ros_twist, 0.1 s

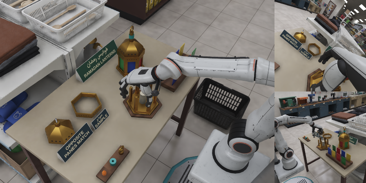R 538 101 158, 1 -1 -100, 100 8 1, 97, tips 21 7 177, 34 123 178, 9 128 178, -14 58 94, -30 55 84. Base. Camera 155 743 1059, 34 -57 -75, -83 -56 5

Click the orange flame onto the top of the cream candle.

twist: {linear: {x: -0.043, y: 0.229, z: -0.034}, angular: {x: -0.01, y: -0.01, z: -0.14}}
gripper: {position: 0.076}
thumb: {thumb_x: 0.000, thumb_y: 0.031, thumb_z: 0.001}
index: {index_x: 0.000, index_y: -0.046, index_z: -0.001}
middle: {middle_x: 0.000, middle_y: -0.042, middle_z: 0.000}
ring: {ring_x: 0.000, ring_y: 0.000, ring_z: 0.000}
little: {little_x: 0.000, little_y: 0.000, little_z: 0.000}
cmd_vel: {linear: {x: 0.000, y: 0.000}, angular: {z: 0.00}}
